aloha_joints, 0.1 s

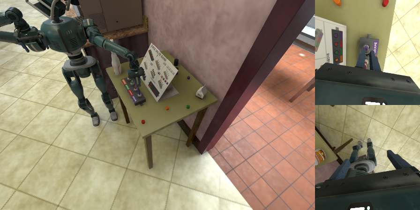R joints 133 43 -85 118 -45 103 -98, 279 -139 360, -1 0 -100, 0 -100 0, 110. L joints 106 1 118 50 69 69 136, 630 448 160, 26 2 -97, 4 -100 -1, 13. Torso joints 493. Base. Camera 1412 316 907, -59 21 -78, 33 94 1
[1.855, 0.014, 2.058, 0.867, 1.212, 1.210, 2.367, 0.12, 2.318, 0.742, -1.491, 2.055, -0.781, 1.795, -1.710, 1.00, 0.493, 0.000, 0.000, 0.000]

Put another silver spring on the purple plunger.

[1.832, 0.011, 2.068, 0.879, 1.227, 1.182, 2.354, 0.09, 2.319, 0.743, -1.491, 2.056, -0.781, 1.795, -1.710, 1.00, 0.493, 0.000, 0.000, 0.000]
